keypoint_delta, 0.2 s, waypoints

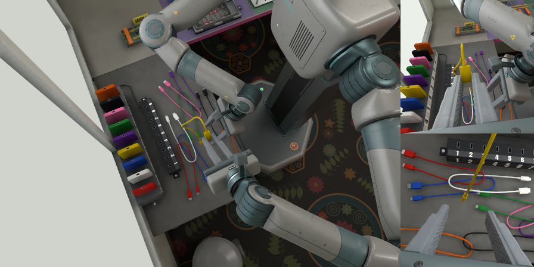R 40 1096 336, -40 91 -14, -35 -1 94, 62. L 27 838 235, -36 58 73, 90 0 44, 16. Base. Camera 1226, 0 96 29, 100 0 0

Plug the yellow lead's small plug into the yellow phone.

R507501488500500497498500506 L499487501486499491514500505 B500501500
